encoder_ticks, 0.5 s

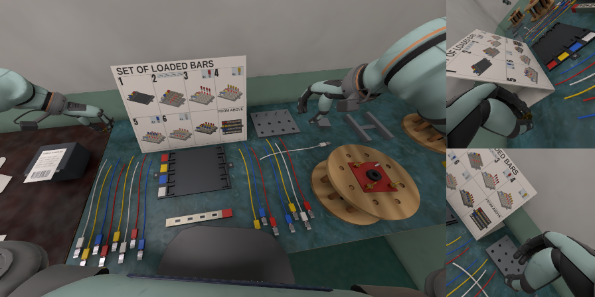R joints 57 67 -20 131 108 -113 82, 439 -199 223, 0 0 -100, 94 34 0, 26, tips 13 20 104, 20 59 105, 6 58 105. L joints 53 98 -58 90 155 -68 -52, 461 435 109, 1 0 -100, -46 89 0, 6, tips 13 -30 104, 20 -47 105, 5 -50 105. Torso joints 237. Base. Head 3 49. Camera 139 5 499, 55 3 -83, 5 -100 -1
2693,2808,1822,3538,3280,762,2983,26,13,20,104,20,59,105,6,58,105,2656,3158,1384,3067,3811,1274,1452,6,13,-30,104,20,-47,105,5,-50,105,237,0,0,2048,2082,2601

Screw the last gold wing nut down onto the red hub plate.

2694,2807,1821,3535,3279,761,2982,26,14,20,104,20,59,105,6,58,105,2589,3297,1389,3195,3894,1327,1379,0,14,-40,101,19,-44,104,5,-45,103,236,0,0,2048,2081,2601
